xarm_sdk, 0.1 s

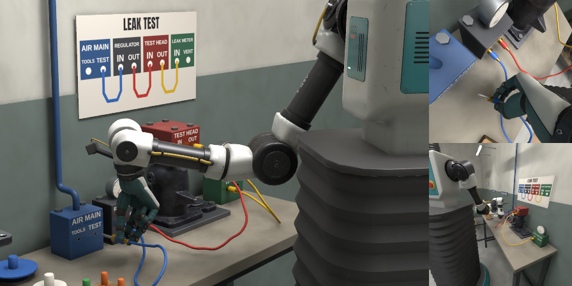R 472 -276 864, 31 38 -87, -62 -61 -49, 7, tips 13 35 124, 25 56 126, 6 57 125, -10 43 56, -22 42 51. Base. Camera 547 1183 1411, -18 -96 -22, -98 18 1
arm.set_servo_cartesian([472.5, -276.3, 864.2, -150.7, 2.9, -44.1])
arm.set_gripper_position(62)
arm.move_thumb(13.1, 34.6, 124.3)
arm.move_index(25.1, 56.4, 126.2)
arm.move_middle(5.7, 56.9, 125.5)
arm.move_ring(-9.9, 43.4, 55.7)
arm.move_little(-21.7, 41.9, 50.8)
base.move(0.0, 0.0, 0.0)

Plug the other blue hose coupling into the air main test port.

arm.set_servo_cartesian([475.2, -290.4, 854.7, -156.7, 3.2, -54.4])
arm.set_gripper_position(0)
arm.move_thumb(21.8, 83.5, 94.4)
arm.move_index(17.6, 30.1, 112.8)
arm.move_middle(4.7, 32.6, 110.9)
arm.move_ring(-10.0, 42.8, 55.9)
arm.move_little(-21.3, 41.9, 50.8)
base.move(0.1, 0.1, 0.0)
